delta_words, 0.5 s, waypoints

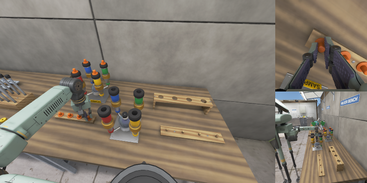R -303 547 380, 0 100 0, -93 0 -37, 14. Base. Head 8 42. Camera 590, 0 67 74, 100 0 0

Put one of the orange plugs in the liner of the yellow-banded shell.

R right 27 up 185 near 12 cw 3 close 6 B500500500
